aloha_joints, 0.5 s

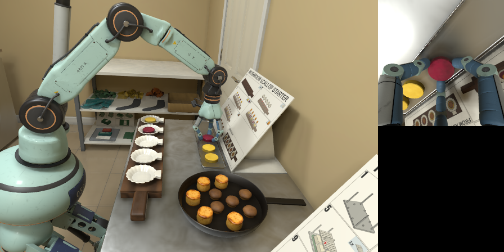R joints -15 27 86 -3 56 1, 511 141 20, 0 0 -100, 96 26 0, 44, tips 0 -30 146, 26 15 146, -25 15 146. Torso joints 172. Base. Camera 385 -740 466, 5 91 -42, 100 -2 7
[-0.264, 0.467, 1.509, -0.056, 0.977, 0.025, 0.31, 0.000, -0.030, 0.146, 0.026, 0.015, 0.146, -0.025, 0.015, 0.146, 0.172, 0.000, 0.000, 0.000]

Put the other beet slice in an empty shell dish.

[-0.257, 0.411, 1.517, -0.053, 1.024, 0.014, 0.20, 0.000, -0.025, 0.145, 0.020, 0.012, 0.144, -0.019, 0.011, 0.144, 0.172, 0.000, 0.000, 0.000]
